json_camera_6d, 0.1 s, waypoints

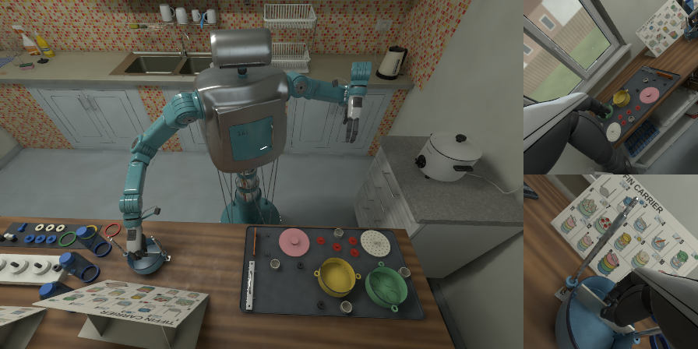R -481 322 963, 2 70 71, 0 71 -70, 0, tips 15 40 124, 21 53 125, 4 54 125. L 347 -179 955, 1 67 74, 10 -74 67, 96, tips 15 12 123, 21 -106 124, 4 -106 125. Base. Camera 991, 0 -67 -74
{"right": {"position": [-0.481, 0.322, 0.963], "rotation": [1.000, -0.011, -0.012, 0.000, 0.713, -0.702], "gripper": 0.000, "thumb": [0.015, 0.040, 0.124], "index": [0.021, 0.053, 0.125], "middle": [0.004, 0.054, 0.125]}, "left": {"position": [0.347, -0.179, 0.955], "rotation": [-0.995, -0.068, 0.069, 0.097, -0.740, 0.666], "gripper": 0.096, "thumb": [0.015, 0.012, 0.123], "index": [0.021, -0.106, 0.124], "middle": [0.004, -0.106, 0.125]}, "base": [0.000, 0.000, 0.000]}

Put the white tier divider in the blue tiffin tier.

{"right": {"position": [-0.481, 0.330, 0.971], "rotation": [1.000, -0.017, -0.018, -0.001, 0.715, -0.699], "gripper": 0.000, "thumb": [0.016, 0.056, 0.118], "index": [0.020, 0.041, 0.120], "middle": [0.004, 0.048, 0.122]}, "left": {"position": [0.348, -0.179, 0.955], "rotation": [-0.996, -0.063, 0.070, 0.093, -0.739, 0.667], "gripper": 0.096, "thumb": [0.015, 0.012, 0.123], "index": [0.021, -0.106, 0.124], "middle": [0.004, -0.106, 0.125]}, "base": [0.000, 0.000, 0.000]}
